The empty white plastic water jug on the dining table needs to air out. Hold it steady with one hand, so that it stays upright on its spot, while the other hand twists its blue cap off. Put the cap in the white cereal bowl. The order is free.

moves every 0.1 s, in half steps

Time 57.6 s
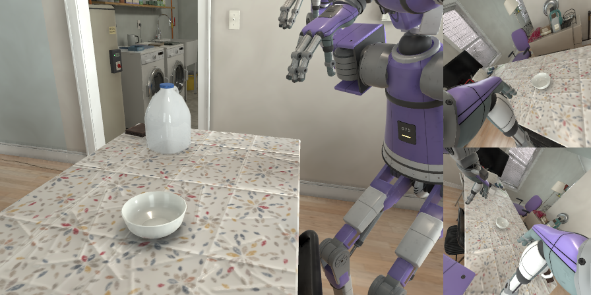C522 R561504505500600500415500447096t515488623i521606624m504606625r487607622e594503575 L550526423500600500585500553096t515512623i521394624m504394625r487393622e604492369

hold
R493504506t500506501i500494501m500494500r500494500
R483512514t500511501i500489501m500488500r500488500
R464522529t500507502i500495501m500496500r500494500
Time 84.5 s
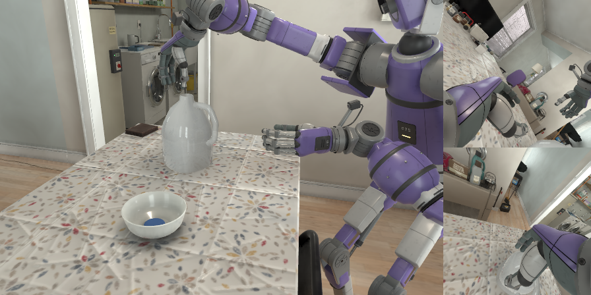C522 R470541468500600498434501575062t515508624i521586626m504585625r488586622e527504513 L534565438419505559559500581046t515484624i521423626m504423625r488423622e630591376

R511494621503586497500e516472523
R510504617504582499500e519462520
R509516603502574500500e516470517
R506524581502560500500e509486510
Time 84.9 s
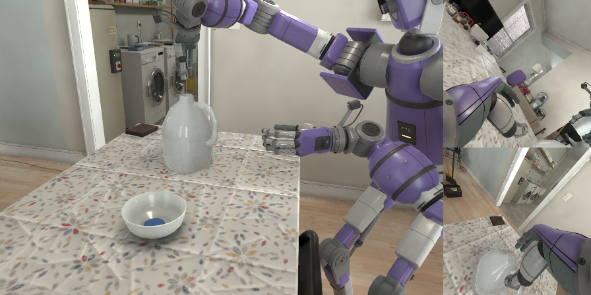C522 R473541492500600499487501599062t515508624i521586626m504585625r488586622e531498518 L534565438419505559559500581046t515484624i521423626m504423625r488423622e630591376

R502524555502544500500e503498505
R501520533502528500500e500502502
R501512514500514500500
hold
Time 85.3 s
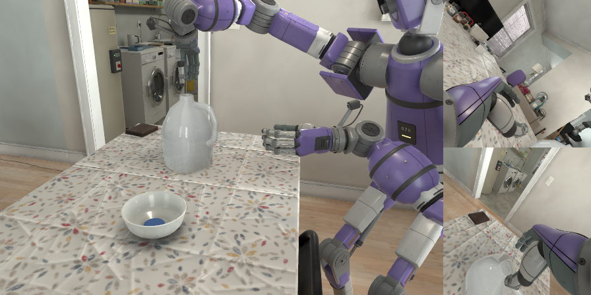C522 R473546501500600499511501599062t515508624i521586626m504585625r488586622e531498519 L534565438419505559559500581046t515484624i521423626m504423625r488423622e630591376

R500502500
hold
R500502500502502500500t500503500i500498500m500497500r500498500
R502514502502512500500t500508500i500492500m500492500r500492500
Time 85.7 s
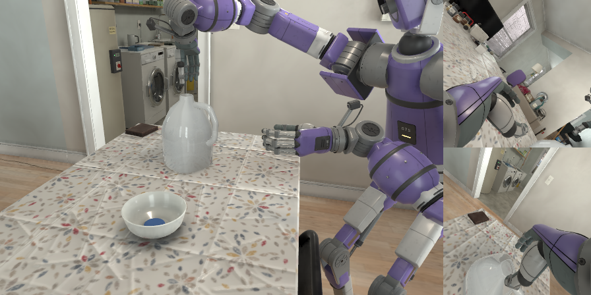C522 R473546501500600500512500599061t515509624i521585626m504585625r488586622e531498519 L534565438419505559559500581046t515484624i521423626m504423625r488423622e630591376

R502528502500526500500t500512500i500489500m500488500r500488500e493510485
R502546502500542500500t500511500i500488500m500488500r500488500e488516474
R503554503500550500500t500510500i500489500m500493500e485524471
R503548503500542500500t500503500i500494500m500495500r500494500e486524476
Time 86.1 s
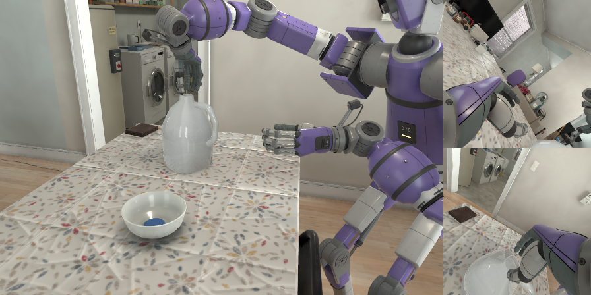C522 R474555501500600500538500592036t515521625i521572626m504571625r488573622e528501514 L534565438419505559559500581046t515484624i521423626m504423625r488423622e630591376

R502530502500528500500t500503500i500496500
R502518502500514500500i500497499m500499500r500494500
Rt501510498i500494498r500495500
R500504500500500498500t502511498
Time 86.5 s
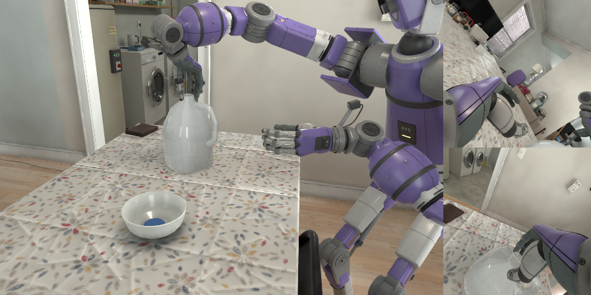C522 R474558502500600500551500586035t514520625i521571625m504570625r488567622e527504512 L534565438419505559559500581046t515484624i521423626m504423625r488423622e630591376

Rt502513497i500492499m500497499r500497500
Rt502513497i499491499m500496499
Rt501514497i499490499m500495499
Rt501515497i499490498
R500504498t501517497i499489498
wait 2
